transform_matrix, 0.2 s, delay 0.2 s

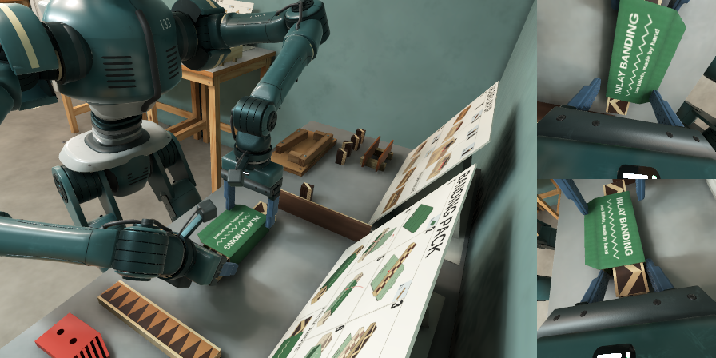R 469 -112 17, -13 71 -69, 98 19 1, 64. L 444 4 53, -1 0 -100, -98 -19 1, 87. Base. Camera 824 -413 500, -53 65 -54, 75 66 6
right matrix: -0.138 0.982 -0.131 0.469 0.680 0.190 0.708 -0.112 0.720 0.009 -0.694 0.017; gripper: 0.064
left matrix: 0.186 -0.982 -0.007 0.444 -0.982 -0.186 -0.005 0.004 0.004 0.008 -1.000 0.053; gripper: 0.087
base: 0.000 0.000 0.000

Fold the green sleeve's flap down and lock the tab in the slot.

right matrix: -0.139 0.982 -0.131 0.469 0.681 0.191 0.707 -0.112 0.719 0.010 -0.695 0.016; gripper: 0.063
left matrix: 0.186 -0.983 -0.005 0.444 -0.983 -0.186 -0.005 0.003 0.004 0.006 -1.000 0.046
